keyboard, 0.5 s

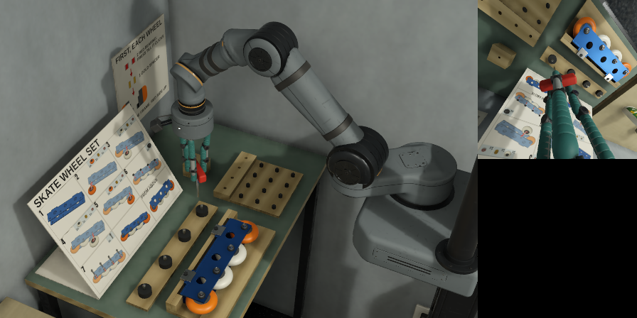R -99 1124 1244, 0 100 0, 82 0 -57, 30. Base. Camera 1304, 1 66 75, 100 -1 0

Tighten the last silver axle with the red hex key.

> d7 f1 s79 q20 x30
